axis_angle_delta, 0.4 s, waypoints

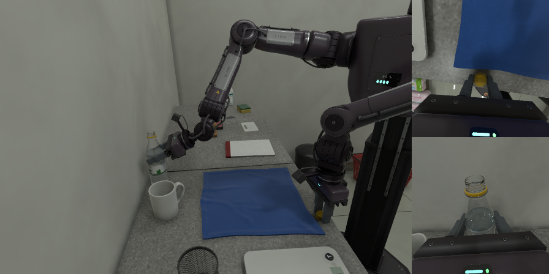R 627 -586 123, 69 -62 -37, -67 -74 -1, 59. L 417 -70 13, 1 0 -100, -64 -77 0, 30. Camera 988 81 519, -62 -66 -42, -70 71 -8

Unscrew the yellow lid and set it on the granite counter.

right position: 0.1 0.0 0.0; rotation: 0.47 0.88 -0.02 0.3; gripper: 5.3
left position: 0.0 0.0 -0.1; rotation: 0.75 0.66 -0.03 0.2; gripper: 0.0
